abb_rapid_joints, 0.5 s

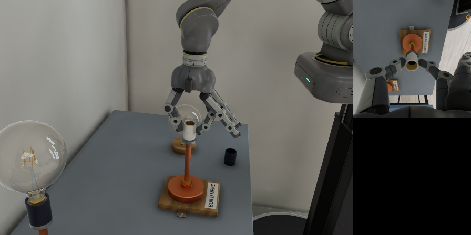R joints -18 33 15 105 -25 50 -142, 524 267 244, 0 0 -100, -98 20 0, 31, tips 0 -28 176, 30 122 160, 0 26 178, -30 125 157. Torso joints 871. Base. Camera 542 1070 656, 2 -90 -44, -100 -4 4
MoveAbsJ [-18.1,32.8,14.9,105.4,-25.2,50.2,-142.3], vmax, fine, tool0;
g_MoveTo 30.6;
Set_thumb [0.0,-28.0,176.1];
Set_index [30.3,121.9,159.6];
Set_middle [0.0,25.9,177.8];
Set_ring [-30.3,124.8,156.6];
Set_torso [870.8];
Set_base [0.0,0.0,0.0];

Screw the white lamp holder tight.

MoveAbsJ [-25.7,32.2,5.5,105.3,-17.7,49.8,-103.6], vmax, fine, tool0;
g_MoveTo 11.9;
Set_thumb [0.0,-8.0,169.0];
Set_index [30.3,114.8,165.0];
Set_middle [0.0,-0.8,167.3];
Set_ring [-30.3,116.4,163.4];
